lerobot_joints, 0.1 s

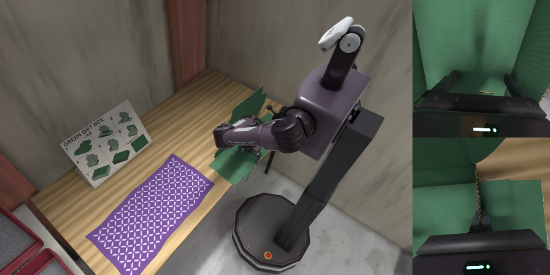R joints -35 6 3 106 -7 -46 12, 333 -267 805, 41 -2 -91, -5 -100 0, 3. L joints 54 6 -110 78 -59 -30 69, 302 -23 795, 0 0 -100, -100 1 0, 109. Torso joints 886. Base. Camera -84 854 2073, 40 -50 -77, -77 -64 1
{"right_j1.pos": -34.9, "right_j2.pos": 6.5, "right_j3.pos": 3.5, "right_j4.pos": 105.5, "right_j5.pos": -7.5, "right_j6.pos": -46.1, "right_j7.pos": 12.1, "right_grip.pos": 3, "left_j1.pos": 54.0, "left_j2.pos": 6.3, "left_j3.pos": -110.1, "left_j4.pos": 78.5, "left_j5.pos": -58.5, "left_j6.pos": -30.2, "left_j7.pos": 69.3, "left_grip.pos": 99, "t1.pos": 886.3, "forward.pos": 0.0, "left.pos": 0.0, "turn_left.pos": 0.0}

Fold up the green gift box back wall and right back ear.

{"right_j1.pos": -33.4, "right_j2.pos": 6.5, "right_j3.pos": 3.0, "right_j4.pos": 103.4, "right_j5.pos": -6.7, "right_j6.pos": -46.7, "right_j7.pos": 11.9, "right_grip.pos": 5, "left_j1.pos": 53.3, "left_j2.pos": 6.2, "left_j3.pos": -110.5, "left_j4.pos": 76.9, "left_j5.pos": -57.7, "left_j6.pos": -29.8, "left_j7.pos": 68.9, "left_grip.pos": 100, "t1.pos": 885.3, "forward.pos": 0.2, "left.pos": 0.0, "turn_left.pos": 0.0}
